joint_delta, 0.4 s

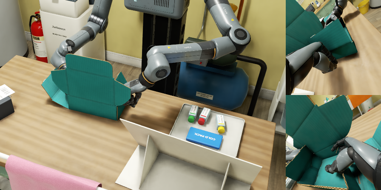R joints -1 14 -2 104 74 -53 24, 554 -116 63, 2 96 -27, 99 -5 -10, 36, tips 19 11 124, 27 82 125, 6 43 73, -13 41 65. L joints 42 51 -52 106 73 -55 -17, 551 78 59, 0 2 -100, -35 94 2, 0, tips 14 -37 123, 23 -47 124, 6 -44 69, -13 -41 61. Torso joints 654. Base. Camera 1552 480 1001, -73 -26 -64, -36 93 3

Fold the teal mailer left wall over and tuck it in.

R503497503479514497492499t498501500i500499500m500500500r500500499 L503496499493502499497508t501509500i502480503m500500502r500501505 B500500500
